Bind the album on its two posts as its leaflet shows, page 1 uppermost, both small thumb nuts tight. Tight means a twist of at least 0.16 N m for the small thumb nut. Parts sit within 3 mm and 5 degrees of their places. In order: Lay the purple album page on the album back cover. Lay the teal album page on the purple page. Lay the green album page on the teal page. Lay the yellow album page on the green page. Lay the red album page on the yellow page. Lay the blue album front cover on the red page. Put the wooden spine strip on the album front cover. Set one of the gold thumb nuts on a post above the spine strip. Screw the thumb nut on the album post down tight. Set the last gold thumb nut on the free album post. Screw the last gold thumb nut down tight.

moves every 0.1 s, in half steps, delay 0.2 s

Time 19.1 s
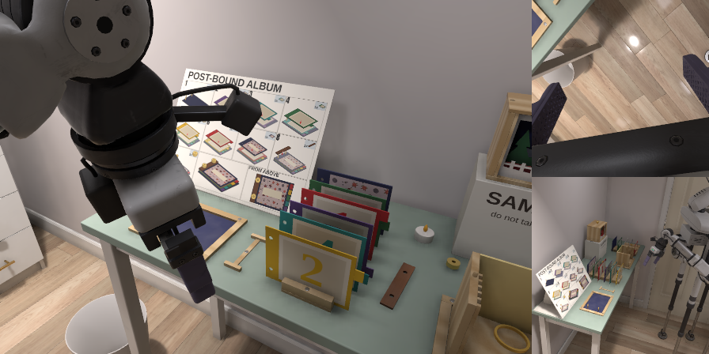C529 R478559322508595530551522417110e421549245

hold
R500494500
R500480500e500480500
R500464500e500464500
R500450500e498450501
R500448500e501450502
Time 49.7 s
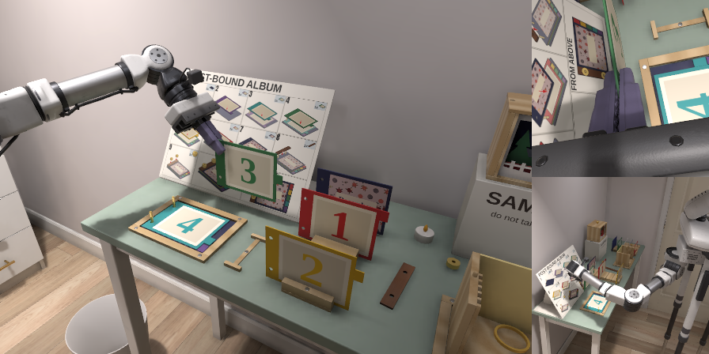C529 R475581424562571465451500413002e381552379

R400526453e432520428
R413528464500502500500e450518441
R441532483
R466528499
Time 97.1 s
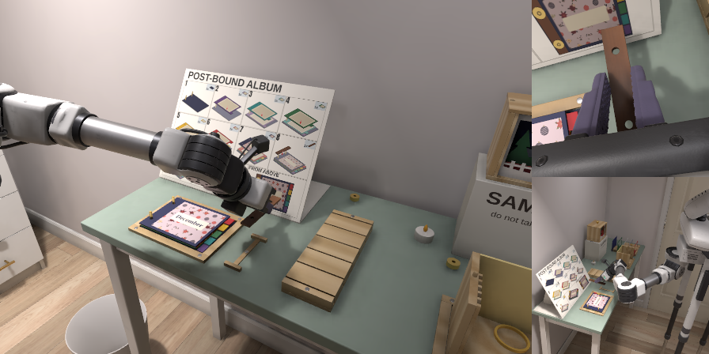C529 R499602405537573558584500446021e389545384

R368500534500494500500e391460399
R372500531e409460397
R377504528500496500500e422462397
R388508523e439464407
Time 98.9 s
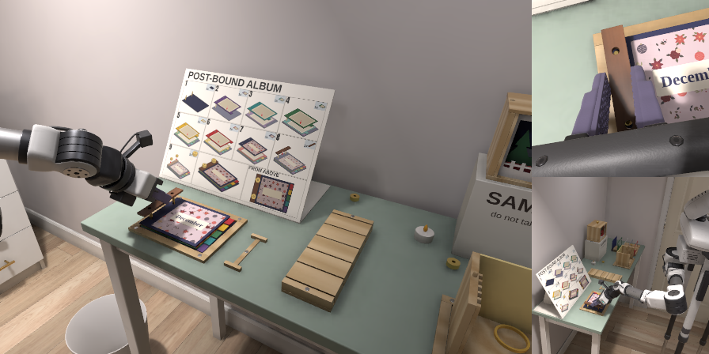C529 R443606418534573560587500451021e349531342

R500512500
R500512500
R500512500
R500512500
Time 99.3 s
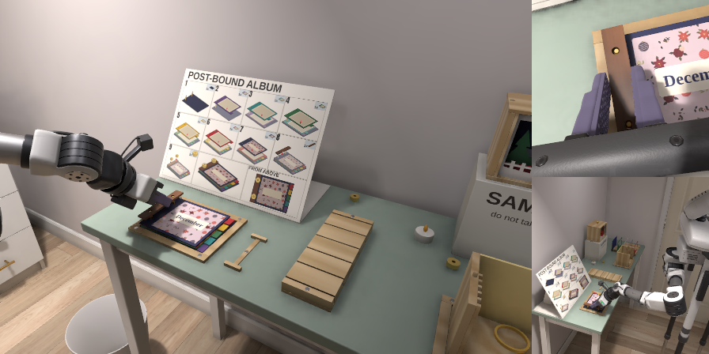C529 R443608418534573560587500451021e348533342

R500512500
R500512500
R500510500
R500506500
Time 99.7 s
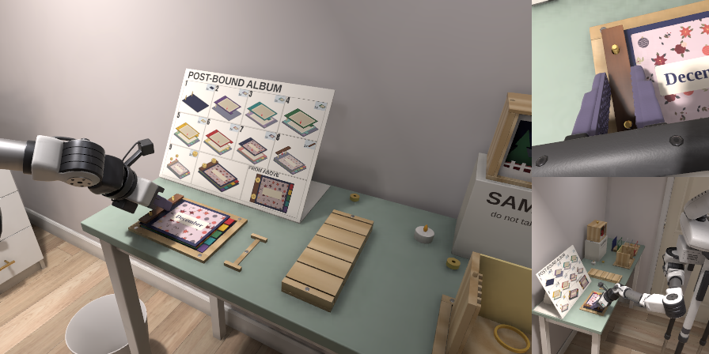C529 R443610418534573559587500451021e348536342

hold
R500502500500502500500
hold
hold
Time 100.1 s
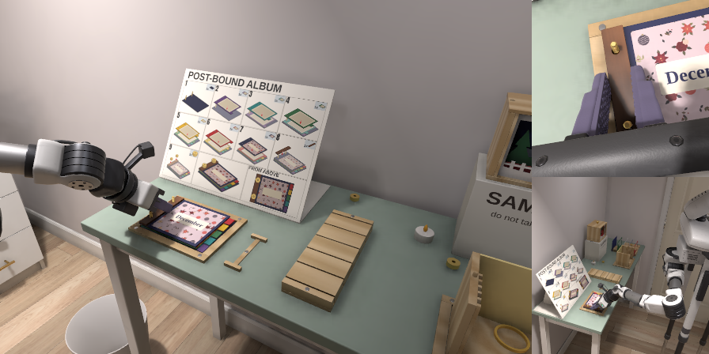C529 R443612418533573559587500451021e348537342

R500500500
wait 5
R500500500500500500510
R500500500500500500509
hold
hold
hold
hold
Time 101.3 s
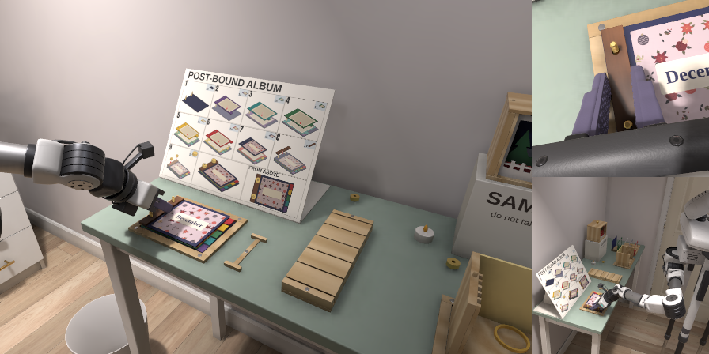C529 R443612418534573559587500450026e348537342

R502494499500500500506
R504480499
R516468491
R536462482
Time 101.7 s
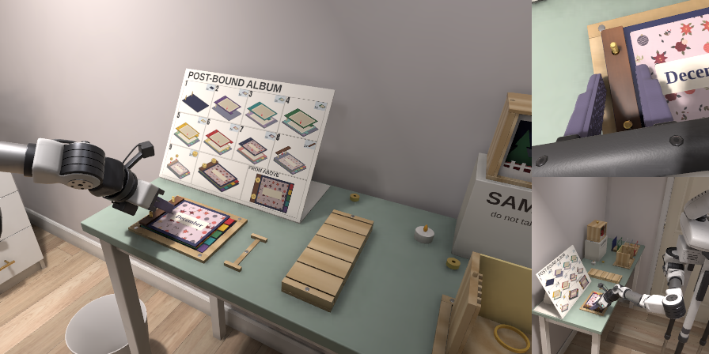C529 R443611418534573559587500450030e348537342

R566468467e521506540
R596480457e538526570
R615492451500498500500e560550595
R622498454e580556609
